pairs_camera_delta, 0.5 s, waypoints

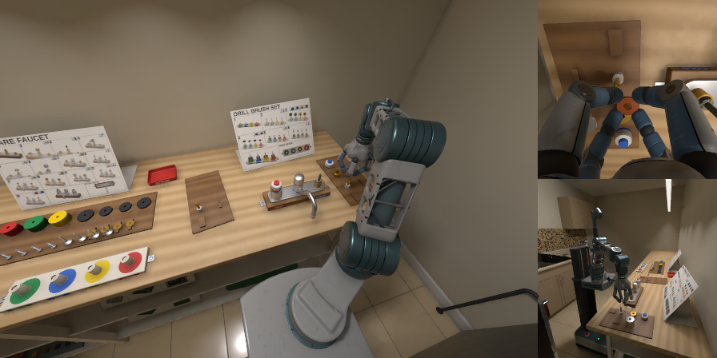R 355 -35 809, 0 69 73, -88 -34 32, 24, tips 0 -21 158, 22 0 157, 0 22 158, -22 0 157. Base. Head -16 47. Camera 683, 0 -68 -73

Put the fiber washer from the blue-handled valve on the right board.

position x=+15 y=+16 z=+21 rotation rx=+0.5 ry=+0.3 rz=-0.2 grip=-14 thumb thumb_x=+0 thumb_y=+4 thumb_z=-1 index index_x=-3 index_y=+0 index_z=-1 middle middle_x=+0 middle_y=-6 middle_z=-2 ring ring_x=+4 ring_y=+0 ring_z=-2 | base forward=+0 left=+0 turn_left=+0.0 | head pan=+0.1 tilt=-0.1
